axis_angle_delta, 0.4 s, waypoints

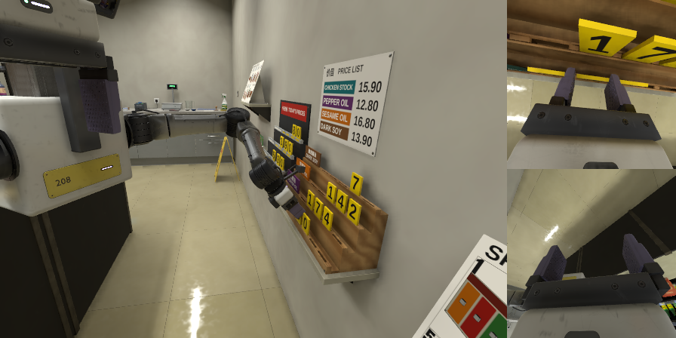R 518 -294 421, 0 0 -100, 0 -100 0, 94. L 623 318 74, 57 35 -74, 53 -85 0, 50. Base. Camera 757 -416 454, -35 88 -31, 93 38 2

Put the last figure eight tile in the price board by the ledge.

right position: 0.0 0.0 0.0
left position: 0.5 0.3 -0.7; gripper: 3.8
base: 0.0 0.0 0.0
